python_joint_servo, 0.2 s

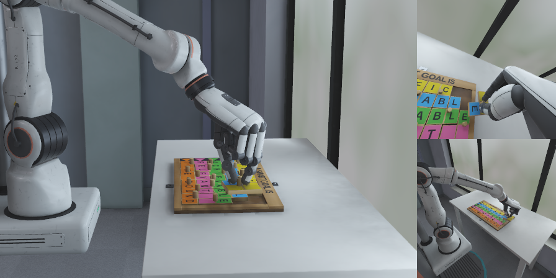R joints 26 -8 124 -5 31 -13, 527 -200 85, 0 -1 -100, 92 -40 1, 0, tips 22 52 177, 23 79 179, 9 63 91, -15 60 82, -31 59 74. Torso joints 304. Base. Camera 384 -1474 448, 6 97 -22, 100 -6 0
arm.servo_j([0.456, -0.147, 2.171, -0.080, 0.539, -0.227])
arm.gripper.move(0.000)
arm.move_thumb(0.022, 0.052, 0.177)
arm.move_index(0.023, 0.079, 0.179)
arm.move_middle(0.009, 0.063, 0.091)
arm.move_ring(-0.015, 0.060, 0.082)
arm.move_little(-0.031, 0.059, 0.074)
torso.move(0.304)
base.move(0.000, 0.000, 0.000)

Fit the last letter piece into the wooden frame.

arm.servo_j([0.505, -0.118, 2.145, 0.207, 0.589, -0.675])
arm.move_thumb(0.022, 0.059, 0.175)
arm.move_index(0.024, 0.072, 0.176)
arm.move_ring(-0.014, 0.060, 0.082)
arm.move_little(-0.030, 0.058, 0.075)
